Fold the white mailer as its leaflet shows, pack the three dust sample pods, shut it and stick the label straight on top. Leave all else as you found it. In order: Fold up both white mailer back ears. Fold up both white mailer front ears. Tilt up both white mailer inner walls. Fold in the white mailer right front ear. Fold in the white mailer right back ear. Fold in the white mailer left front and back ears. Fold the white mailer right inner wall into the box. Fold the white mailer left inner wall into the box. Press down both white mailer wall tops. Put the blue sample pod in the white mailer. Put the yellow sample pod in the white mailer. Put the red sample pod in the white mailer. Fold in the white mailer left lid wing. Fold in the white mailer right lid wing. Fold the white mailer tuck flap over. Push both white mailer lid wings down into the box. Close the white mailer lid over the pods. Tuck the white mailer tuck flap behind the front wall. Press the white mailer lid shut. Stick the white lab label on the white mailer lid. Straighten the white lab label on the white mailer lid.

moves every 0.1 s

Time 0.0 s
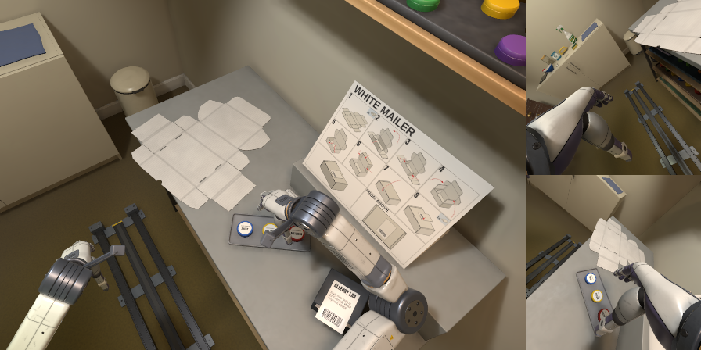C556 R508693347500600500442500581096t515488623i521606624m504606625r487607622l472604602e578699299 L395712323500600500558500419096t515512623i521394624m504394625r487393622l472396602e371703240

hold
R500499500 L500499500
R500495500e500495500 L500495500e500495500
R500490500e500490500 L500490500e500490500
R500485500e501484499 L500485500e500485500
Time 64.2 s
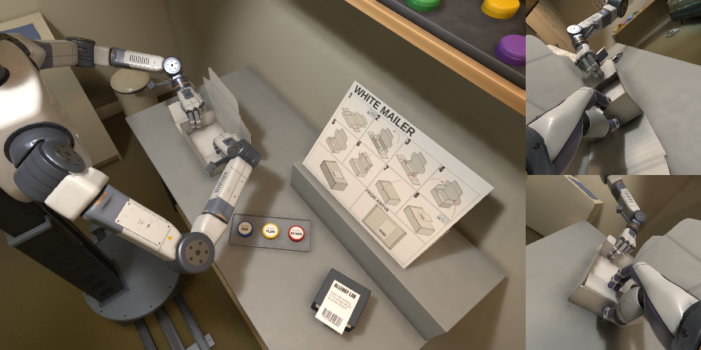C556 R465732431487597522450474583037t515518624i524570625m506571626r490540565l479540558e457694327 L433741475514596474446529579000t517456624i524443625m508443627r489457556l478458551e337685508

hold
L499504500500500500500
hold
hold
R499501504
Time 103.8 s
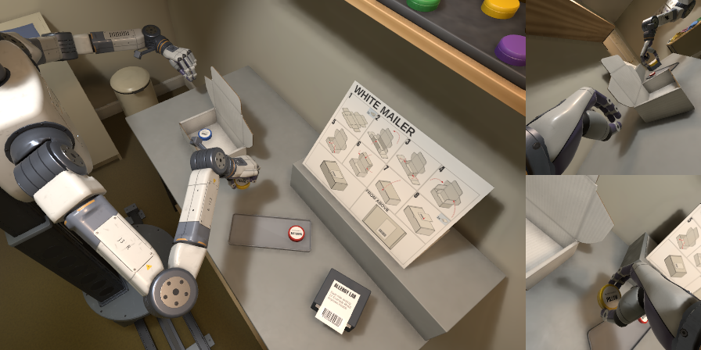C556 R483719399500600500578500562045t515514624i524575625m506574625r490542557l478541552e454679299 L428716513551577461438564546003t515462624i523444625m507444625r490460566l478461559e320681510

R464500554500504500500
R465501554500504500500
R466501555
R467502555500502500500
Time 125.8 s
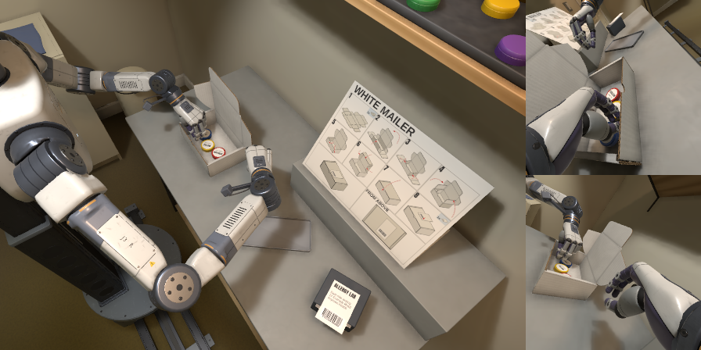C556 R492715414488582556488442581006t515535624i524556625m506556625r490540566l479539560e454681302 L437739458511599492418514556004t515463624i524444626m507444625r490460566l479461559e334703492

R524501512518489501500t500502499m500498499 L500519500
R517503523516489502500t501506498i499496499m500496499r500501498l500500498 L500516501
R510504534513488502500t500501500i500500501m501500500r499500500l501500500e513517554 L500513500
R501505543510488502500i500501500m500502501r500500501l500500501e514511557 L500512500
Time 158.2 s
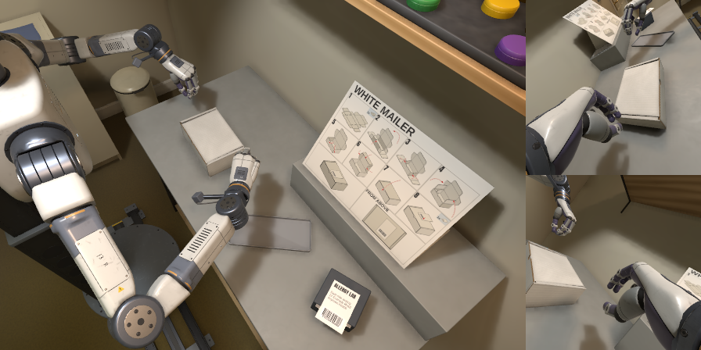C556 R486709403513573567512432572026t515526624i524567626m507567625r490540566l479539559e438681286 L431710485513599492411515543006t515465625i524444626m506444625r491460566l479461559e326684509

R494503479509512499500e457519489 L494497521500516496500t500494498i500503499m500503499r499500499
R497502488e475511495 L496499511500509498500t500499500i500501500m500501500r499500500
R500501496 L499500503t500493498i499504499m499503499r500500499l500500499
Lt501490497i499505498m499504498r500500497l500500497
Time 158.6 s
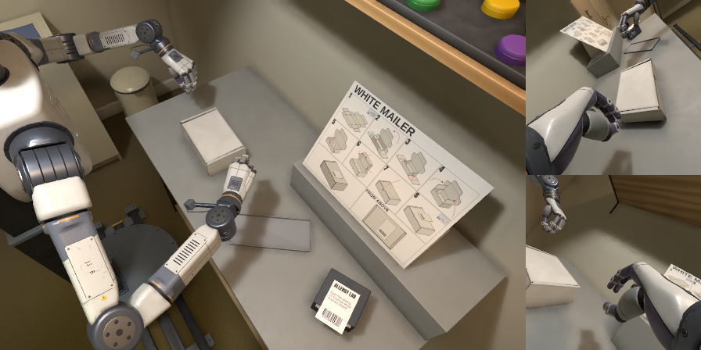C556 R485709399519569570518428567026t515526624i524567626m507567625r490540566l479539559e426686283 L430709489515598491417517553000t515460623i523446625m506446625r490460565l479461559e324683510

Lt500501500i500499500m500499500r500500501l500500501
Ll500500501
Lt500505502r500500502
R499500500 L499500499
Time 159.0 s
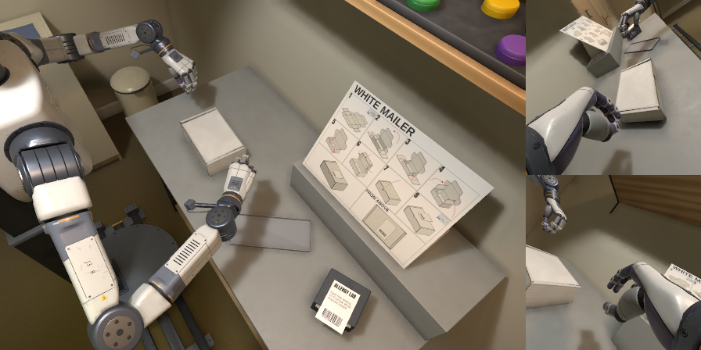C556 R485709399519569570518428567026t515526624i524567626m507567625r490540566l479539559e426686283 L430709489514599491417517553003t515462624i523445625m506444625r490460566l478461559e324683510

hold
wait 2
B500497498
B500490495
B500479490
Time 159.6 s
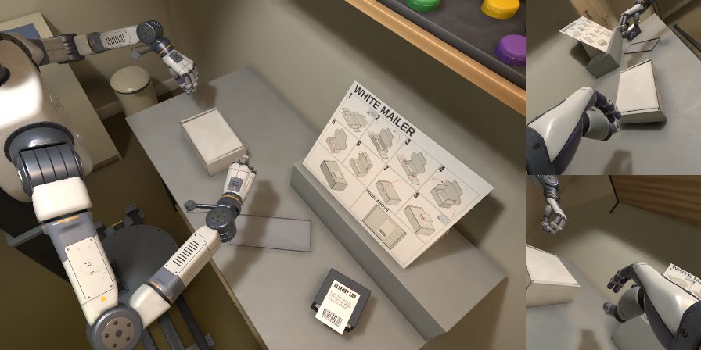C556 R485709398519570569518428567026t515526624i524567626m507567625r490540566l479539559e427686281 L431709488515598490417518553003t515462624i523444625m506444625r490460566l478461559e326683509

B500468485
R502501497 L502499496 B500458481
B501449477
B502441473
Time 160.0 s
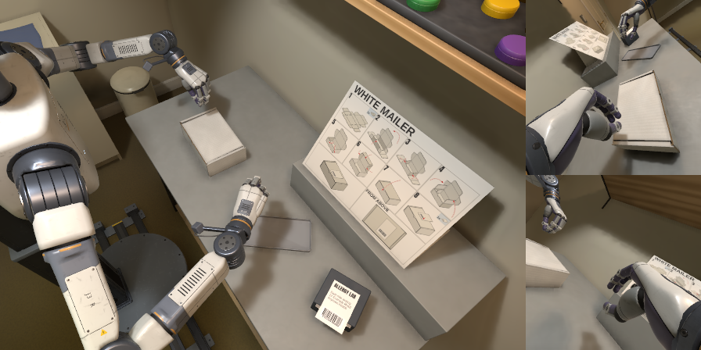C556 R495709377523569568521428566026t515526624i524567626m507567625r490540566l479539559e431686264 L446709470514598490420517557003t515462624i523444625m506444625r490460566l478461559e342683497

B503436470
B504433469
B506431468
B508431468
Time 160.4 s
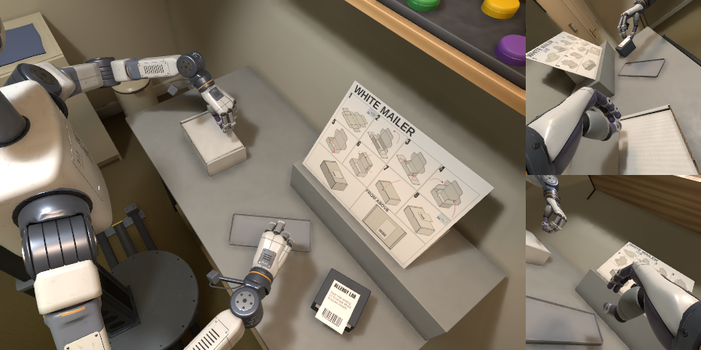C556 R512709342529569566527428564026t515526624i524567626m507567625r490540566l479539559e437686236 L470709439513599489425517564003t515462624i523444625m506444625r490460566l478461559e369683475

L500500501 B510431468
B510435469
B511440471
B511447474
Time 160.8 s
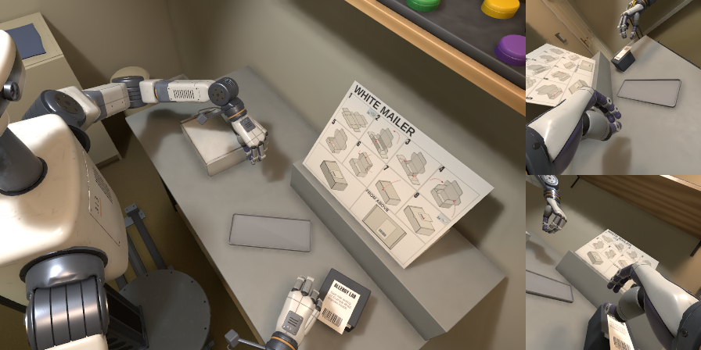C556 R527710307534569563533428561026t515526624i524567626m507567625r490540566l479539559e443686208 L495709407511599488432517571003t515462624i523444625m506444625r490460566l478461559e397683452

B510454478
B509463483
B508473487
B505484492
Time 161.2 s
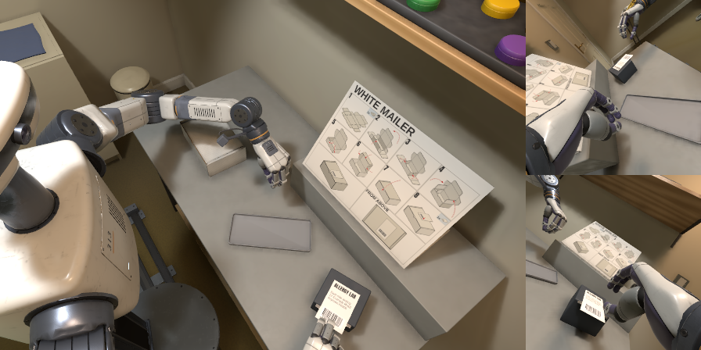C556 R536710286538569562536428559026t515526624i524567626m507567625r490540566l479539559e447686192 L509709388511599487435517574003t515462624i523444625m506444625r490460566l478461559e414682438

B501494497
hold
hold
hold
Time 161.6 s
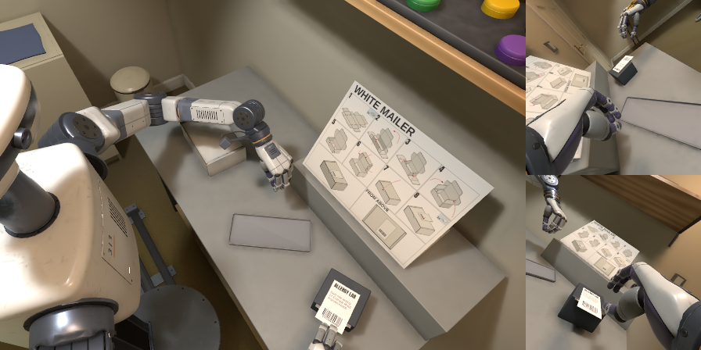C556 R536709284538569561536428559026t515526624i524567626m507567625r490540566l479539559e447686190 L510709387511598487436517575003t515462624i523444625m506444625r490460566l478461559e415682437

hold
hold
hold
hold
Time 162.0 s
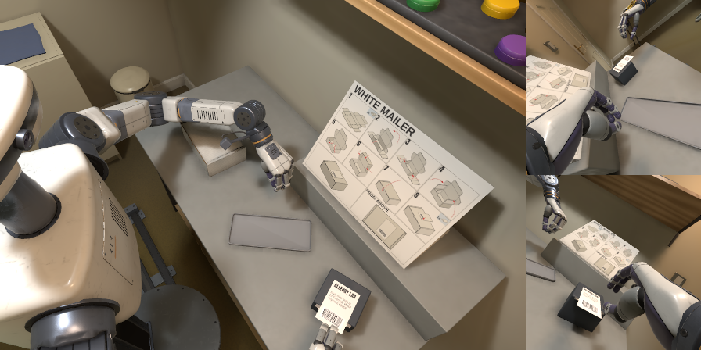C556 R537709284538569561537428559026t515526624i524567626m507567625r490540566l479539559e447686190 L510709386511599487436517575003t515462624i523444625m506444625r490460566l478461559e415683437

hold
hold
hold
R500503500501500499500
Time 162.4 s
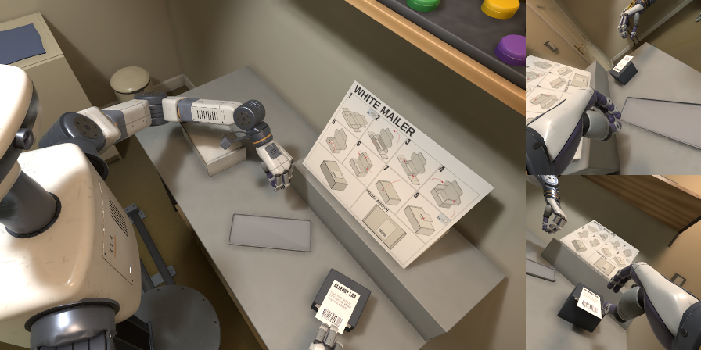C556 R537709284538569561537428559026t515526624i524567626m507567625r490540566l479539559e447686190 L510709386511599487436517575003t515462624i523444625m506444625r490460566l478461559e415683437

R502519501506500496500e484534525
R504537503512500493500e472561552
R506549506515501491500e472569571
R507547510515501490500e483557572
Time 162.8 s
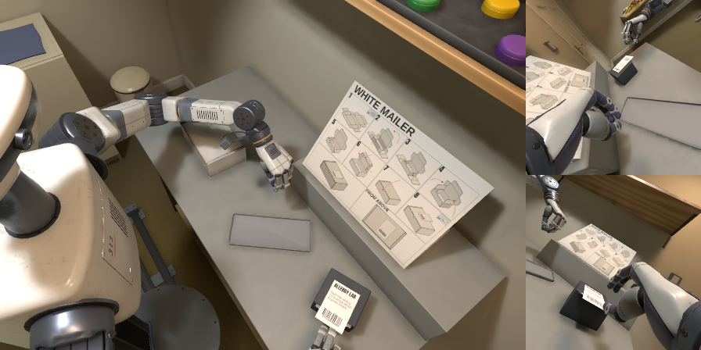C556 R538720285543558569531419549026t515526624i524567626m507567625r490540566l479539559e439704206 L510709386511599487436517575003t515462624i523444625m506444625r490460566l478461559e415682437

R509536515511501492500
R512522519507500495500
R514509520
R513504518
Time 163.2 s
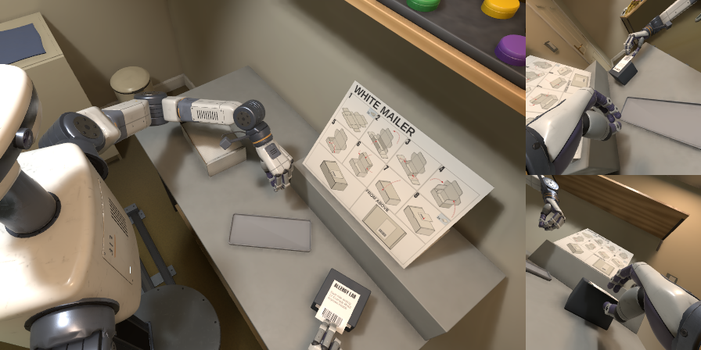C556 R542730292547546575524411539026t515526624i524567626m507567625r490540566l479539559e440715223 L510709386511599487436517575003t515462624i523444625m506444625r490460566l478461559e415682437

R508502513
hold
hold
hold
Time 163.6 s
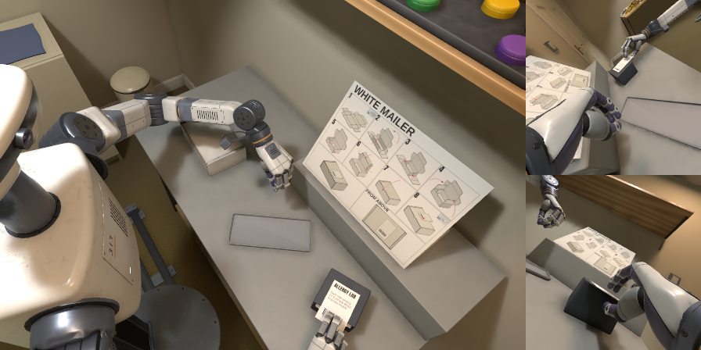C556 R544730295547547575525412540026t515526624i524567626m507567625r490540566l479539559e442716225 L510709386511599487436517575003t515462624i523444625m506444625r490460566l478461559e415682437

hold
hold
hold
R501500500
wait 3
Rt500505500i500494500m500496500
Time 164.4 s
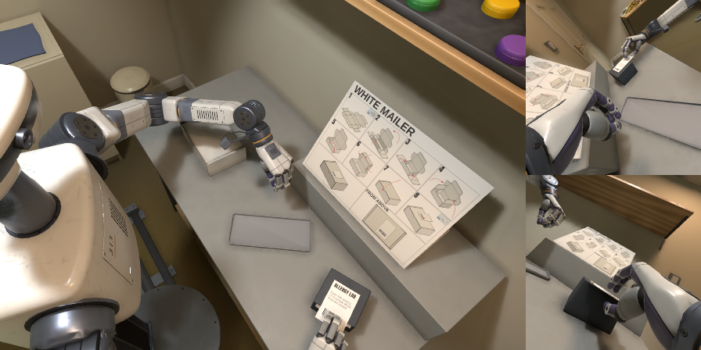C556 R545730295547547575525412540026t515526624i524567626m507567625r490540566l479539559e442716225 L510709386511599487436517575003t515462624i523444625m506444625r490460566l478461559e415682437

hold
Rt500505500i500494499m500496500
Rt500504500i500493499m500496500
Rt500504500i500494500m500496500
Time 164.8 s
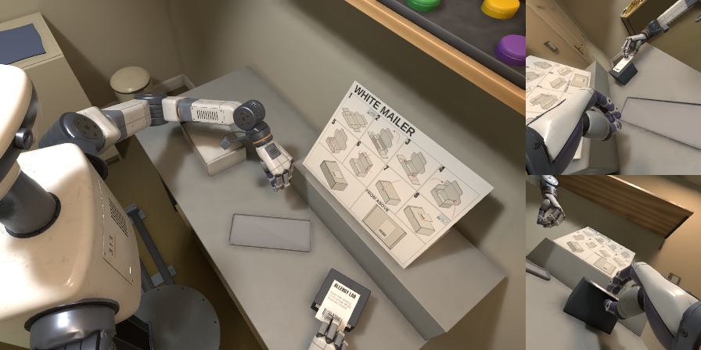C556 R545730295547547575525412540013t515532624i524559625m507562625r490540566l479539559e442716225 L510709386511599487436517575003t515462624i523444625m506444625r490460566l478461559e415682437

Rt500504500m500495500
Rt500504500i500495500m500495500
Rt500504500i500500499m500495500
Rt500504500m500495500
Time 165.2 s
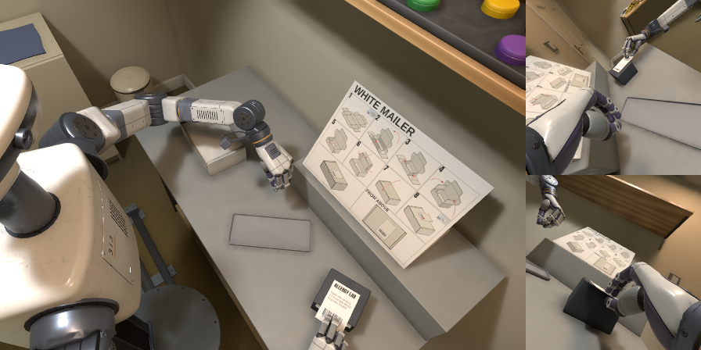C556 R545730295547547575525412540004t515537624i524556625m507556625r490540566l479539559e442716225 L510709386511599487436517575003t515462624i523444625m506444625r490460566l478461559e415682437

Rt500505500i500501500m500495500
Rt500505500m499500500
Rt500503499m499498499
Rt500507497i499497498m499495497r500500499l500500499
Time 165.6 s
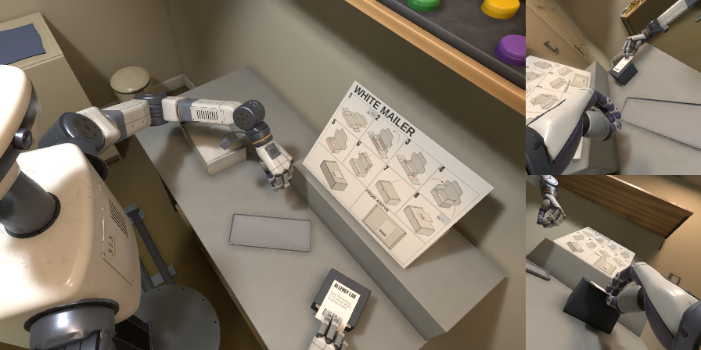C556 R544730295547547575525412540002t515540625i524557626m506557626r490540566l479539559e442716225 L510709386511599487436517575003t515462624i523444625m506444625r490460566l478461559e415682437

R501501500t501508497i499496498m500492497r500500497l500500498
R501500500t501510497i499495498m500491497l500500497
R500494500t501510497i499495499m499490497r500500497
R500487500t500511496m499490496r500500497l500500498
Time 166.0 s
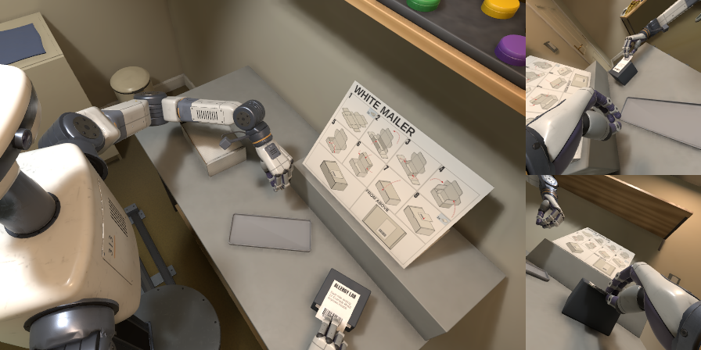C556 R545729295547547575525412540000t515542624i524555625m507555626r490540563l479539557e442716225 L510709386511599487436517575003t515462624i523444625m506444625r490460566l478461559e415682437

R500482500t501511496i499495498m499490495l500500498
R500478499t501513495i499495498m499490495r500501497l500501498
R500472499e503491483
R500466500t501514494i498493497r500501498l501501498e505489480
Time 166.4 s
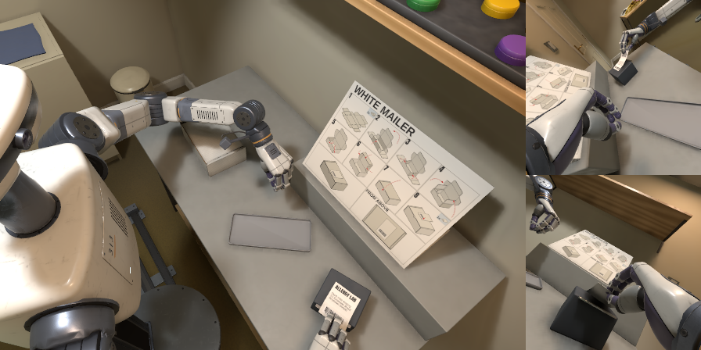C556 R545720295547547575525412540000t515543624i524555625m506553625r490541560l478540554e443714221 L510709386511599487436517575003t515462624i523444625m506444625r490460566l478461559e415682437

R500459500t501515494m499491495r500501498l500501498e507486476
R500455500t501516493i498492497m499490495e509484476
R500466500t502517493i499491497m499490494r500501498l500501498
R500483500
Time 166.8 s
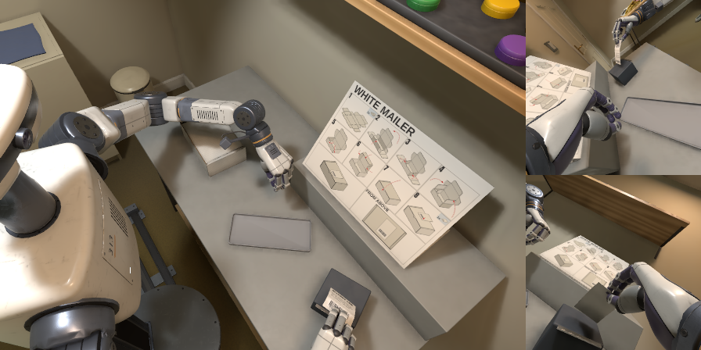C556 R545705295547547575525412540000t515543623i523555625m506552625r490542557l478542552e446708212 L510709386511599487436517575003t515462624i523444625m506444625r490460566l478461559e415682437

R500497500
Rt502518492r499501499
hold
B500502501
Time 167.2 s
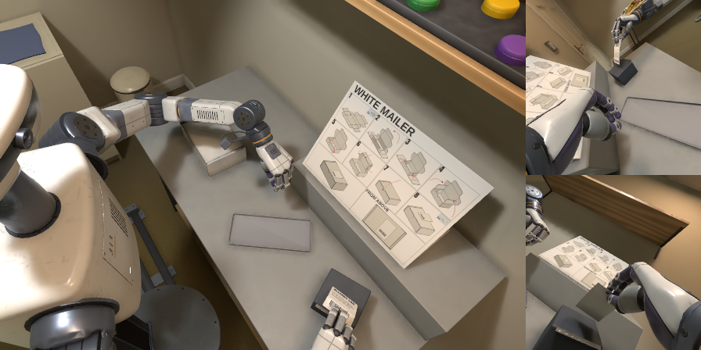C556 R545705295547547575525412540000t515543623i524554625m505552625r490543556l478542551e446708212 L510709386511599487436517575003t515462624i523444625m506444625r490460566l478461559e415682437

B498508504
R500500501 B495517508
B492528513
B489538517
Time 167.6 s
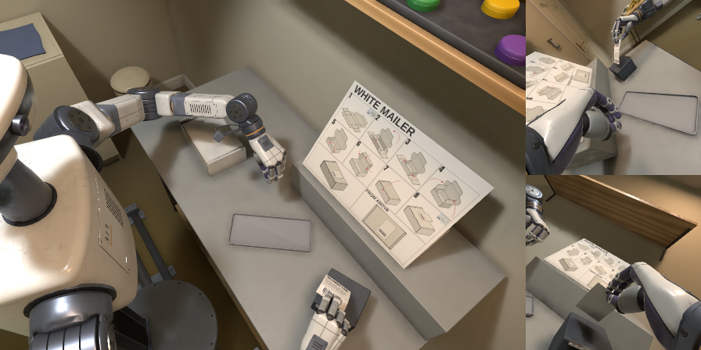C556 R540705306545547576524412540000t515543623i524554625m505552625r490543556l478542551e444708218 L503709396511599487434517573003t515462624i523444625m506444625r490460566l478461559e409682442

B487547521
B487554525
B486560528
Rt501518492 B485564530
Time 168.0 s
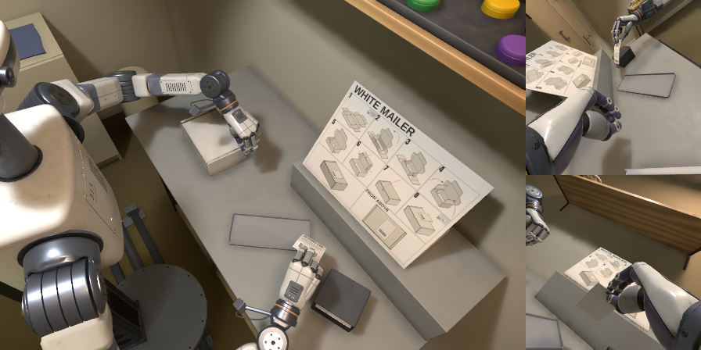C556 R527705336539547579521412542000t515543623i524554625m505552625r490543556l478542551e438708240 L483709423512599488429517568003t515462624i523444625m506444625r490460566l478461559e387682461

B486568531
B488570532
B490571532
B492569531
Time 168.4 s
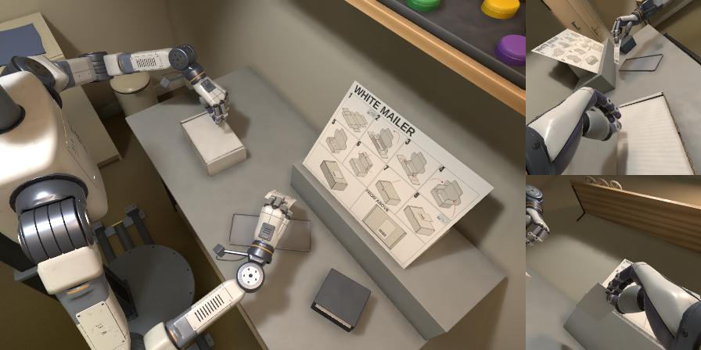C556 R509705374532547582517412544000t515543623i524554625m505552625r490543556l478542551e429708269 L457709456513598489423517561003t515462624i523444625m506444625r490460566l478461559e358682484

B493565530
B495559527
B497553524
B498545520
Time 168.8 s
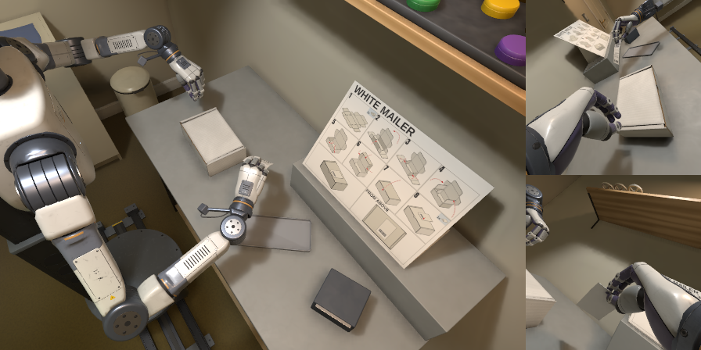C556 R493705404526547584513412545000t515543623i524554625m505552625r490543556l478542551e421708295 L435709483514598490418518555003t515462624i523444625m506444625r490460566l478461559e333682504

B499537517
Rt500517492 B500527513
B500517508
hold
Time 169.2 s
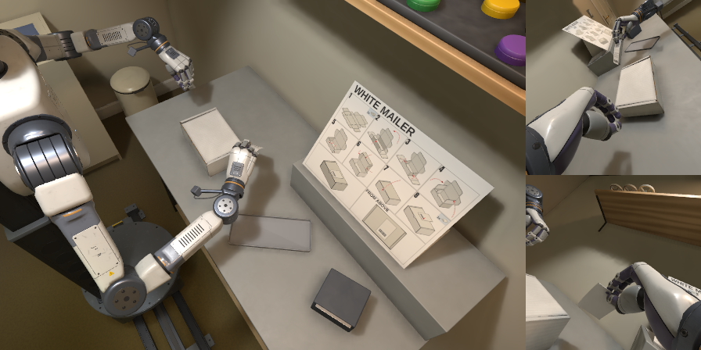C556 R486705417523547585512412546000t515543623i524554625m505552625r490543556l478542551e417708308 L426709494515598490417518552003t515462624i523444625m506444625r490460566l478461559e321682513

hold
hold
hold
hold
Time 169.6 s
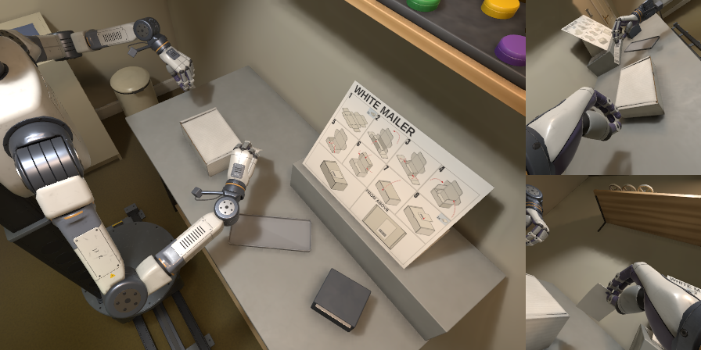C556 R487705416523547585512412545000t515543623i524554625m505552625r490543556l478542551e417708308 L427709493514599491417517552003t515462624i523444625m506444625r490460566l478461559e321682513

R497499504500501500500
R486499515498507500500
R473497528497514501500
R464495537497519501500
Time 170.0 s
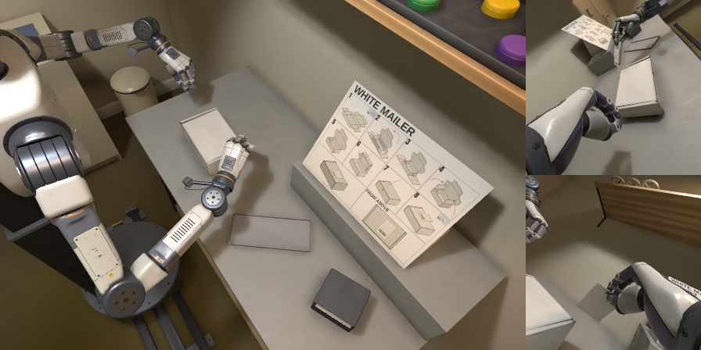C556 R481705423532549581518413546000t515543623i524554625m505552625r490543556l478542551e415708307 L426709493514599491417517552003t515462624i523444625m506444625r490460566l478461559e321682513

R462493539497520501500e518492497
R462493539497520501500e527495508
R463495538496520501500e518509526
R463496538496520501500e497526547
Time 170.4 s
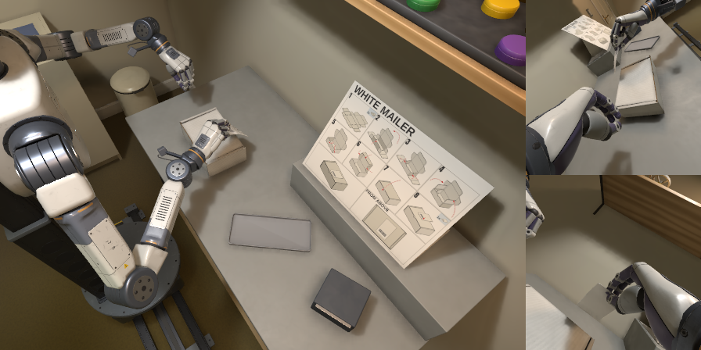C556 R467703437551553568531415543000t515543623i524554625m505552625r490543556l478542551e421708310 L426709493514599491417517552003t515462624i523444625m506444625r490460566l478461559e321682513

R462497540495520501500e477535561
R464499539495519501500e462534568
R467504536496518501500e456527565
R476514525498513501500t500517493i498491496
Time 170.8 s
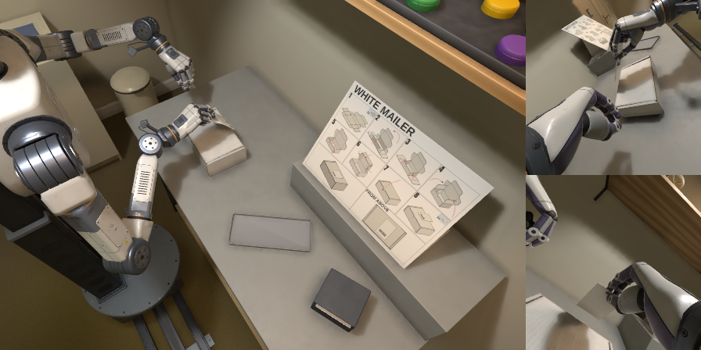C556 R454703451565557551542418539000t515543623i524554625m505552625r490543556l478542551e409720334 L426709493514599491417517552003t515462624i523444625m506444625r490460566l478461559e321682513

R486521514499507500500
R492522502
R493518496
R491514494500500501500
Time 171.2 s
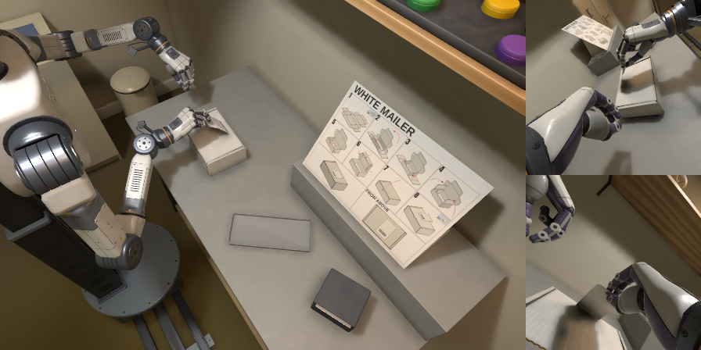C556 R450711451567557548543418538000t515543623i524554625m505552625r490543556l478542551e402722338 L426709493514599491417517552003t515462624i523444625m506444625r490460566l478461559e321682513

R491513495 L502501498
R492512496 L515503485500502500500
R493512496 L530506470500505501500
R495512496 L540507460501507501500
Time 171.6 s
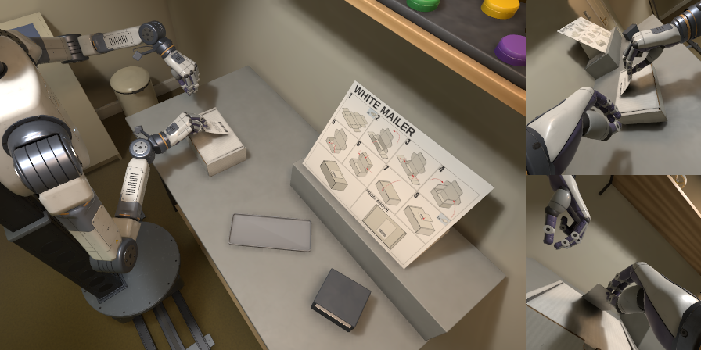C556 R447715450567557548544418538000t515543623i524554625m505552625r490543556l478542551e400722335 L433711486513599490419517556003t515462624i523444625m506444625r490460566l478461559e327685512

R496513495 L542508458501507501500
R495513496 L541508458501507500500
R494512497 L540508459501506500500
R495512498 L540508459501506500500
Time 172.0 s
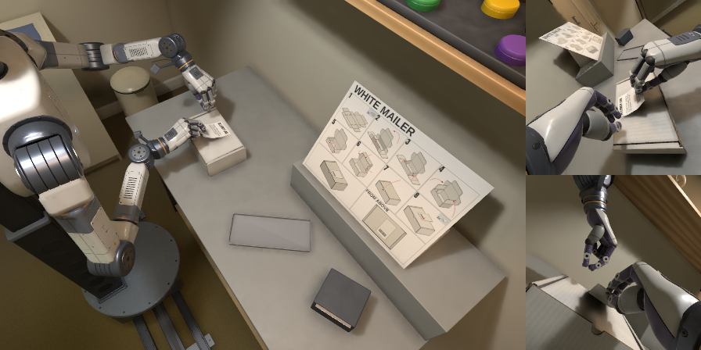C556 R445720448567557548544418538000t515543623i524554625m505552625r490543556l478542551e399721333 L449714471512599490424515563003t515462624i523444625m506444625r490460566l478461559e346689506

R497513498 L539510460501506501500
R497513498 L532518467501505501500
R497513498 L521525478501504500500
R497509498 L509528490
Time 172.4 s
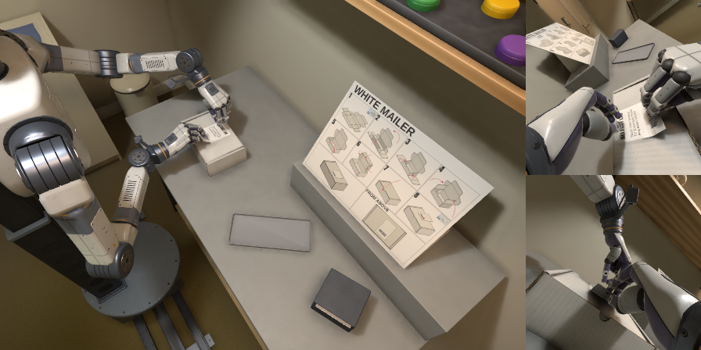C556 R444725448566557548544418537000t515543623i524553625m505552625r490543556l478542551e398721332 L460721460510599490428514568003t515462624i523444625m506444625r490460566l478461559e361691499

L503525497
L500519500
L500513500
L497500498
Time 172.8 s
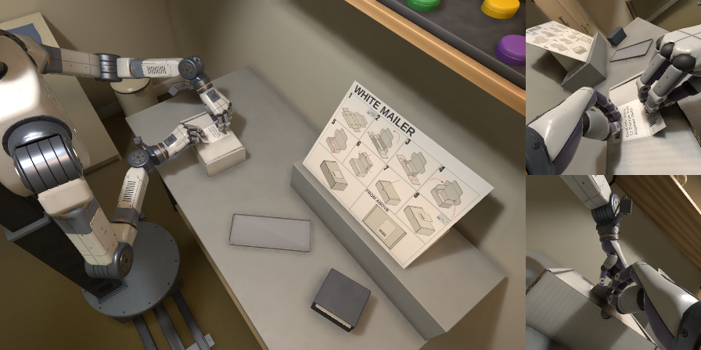C556 R444725447566557548544418538000t515543623i524553625m505552625r490543556l478542551e398721331 L461726459511599490428514568002t515462624i523444625m506444625r490460566l478461559e361693496

L493492496
L486491491t500501500
L481494489
L482503490
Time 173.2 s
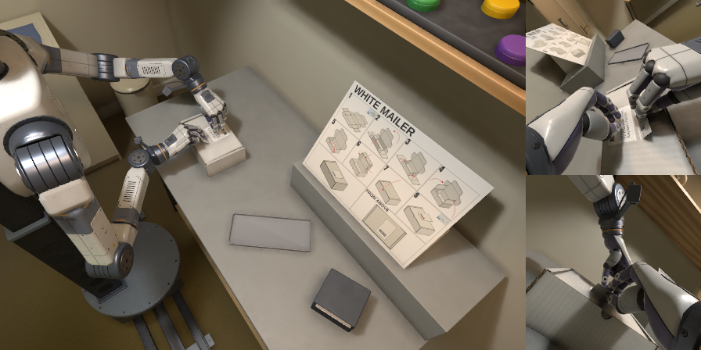C556 R444725447566558548544418538000t515543623i524554625m505552625r490543556l478542551e398721331 L455724456510599491428514568003t515462624i523444625m506444625r490460566l478461559e357694498

L489508494
L496512497
L499513500
hold
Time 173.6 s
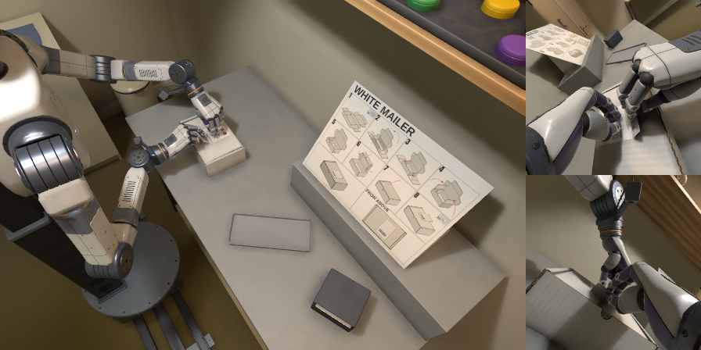C556 R444725447566558548544418538000t514543623i524554625m505552625r490543556l478542551e398721331 L453727455511599490428514568002t516462624i523444625m506444625r490460566l478461559e355695497

L500508500
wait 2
Lt499502501
Rt500509497i499495498m500495497
Rt500501500i500499500m500499500
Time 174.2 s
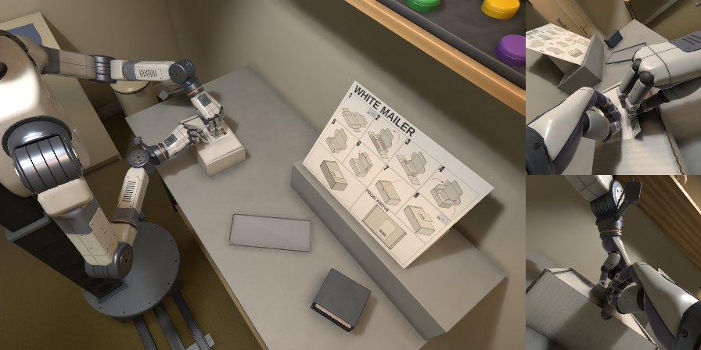C556 R444725447566557548544418538000t514542623i524554625m505552625r490543556l478542551e398721331 L453727455511599491428514568002t516461624i523444625m506444625r490460566l478461559e355695497

Rt500498500i500502500m500502500
Rt500496500i500505500m500504500 Lt499503501
Rt500492500i501508500m500509500r500499502l500499501
Rt501491500i500506500r500498504l500500503
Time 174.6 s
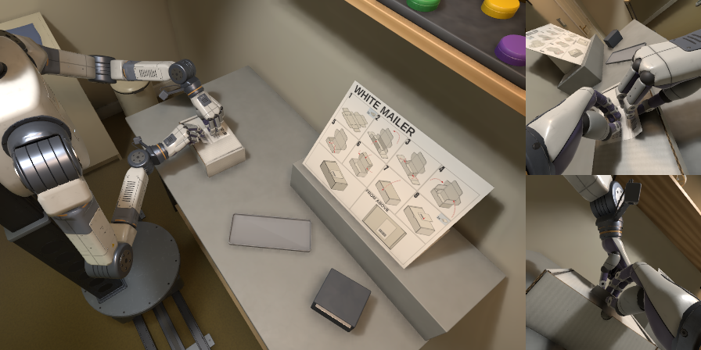C556 R443725447566557548544418538004t514538624i524558625m506556625r490543557l478542552e398721331 L453727455511599491428514568002t515461624i523444625m506444625r490460566l478461559e355695497

Rt501491500i500504501r500499503l501498505 Lt498503501
Rt501493500m501502500r500499507l500499503
R502500501l501497504
R501498501 Lt498504501
